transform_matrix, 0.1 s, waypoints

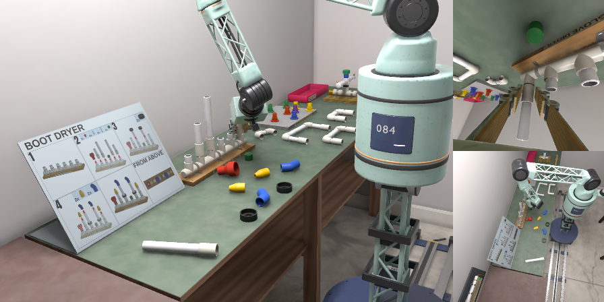R 2 -628 98, -57 -57 -59, 71 -70 0, 38. Base. Camera 1495 327 650, -77 -53 -34, -55 83 -6
matrix: 0.414 0.711 -0.569 0.002 0.422 -0.704 -0.572 -0.628 -0.806 -0.003 -0.591 0.098; gripper: 0.038
base: 0.000 0.000 0.000

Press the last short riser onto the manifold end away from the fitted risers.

matrix: 0.407 0.716 -0.567 0.002 0.422 -0.698 -0.579 -0.628 -0.810 -0.004 -0.586 0.098; gripper: 0.040
